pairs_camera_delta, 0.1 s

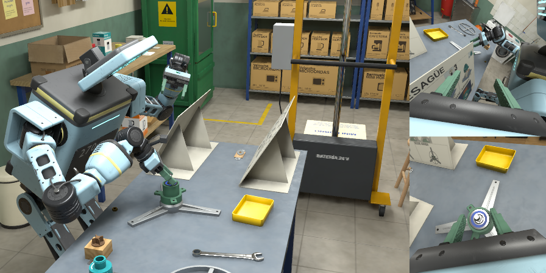R -119 143 1654, 62 66 42, 25 35 -91, 55. L -134 -182 1993, -12 74 -66, -96 -25 -11, 77. Base. Camera 847, 0 -93 -36

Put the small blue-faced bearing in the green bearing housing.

R: position x=+0 y=-3 z=-1 rotation rx=+0.0 ry=+0.0 rz=+0.0 grip=-27 | base forward=+0 left=+0 turn_left=+0.0
